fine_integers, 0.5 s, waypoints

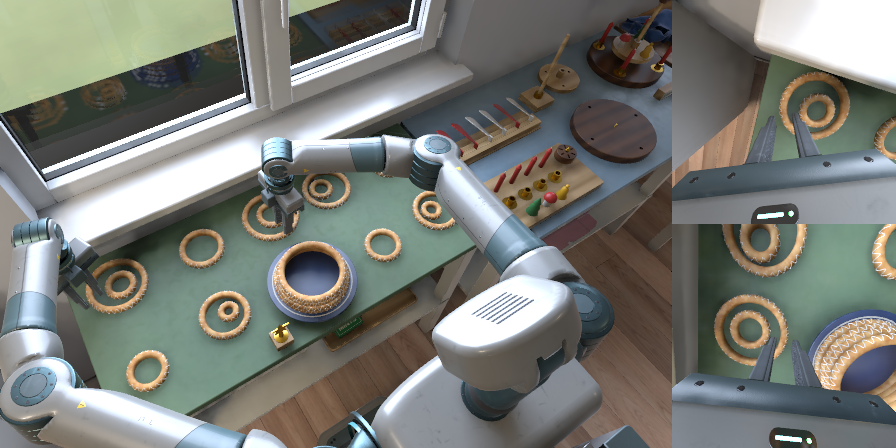R 679 -12 56, 0 0 -100, -100 -8 0, 29. L 729 474 56, 0 0 -100, 42 -91 0, 30. Base. Camera 31 286 1131, 45 -32 -83, -53 -85 4
67883,-1183,5612,-23106,21275,-11,2854,72913,47374,5637,30666,6793,-29,3022,0,0,0

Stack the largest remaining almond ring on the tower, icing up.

68124,-1269,3390,-23118,21286,-10,2250,72920,47365,5649,30662,6793,-28,3022,2,-12,-3
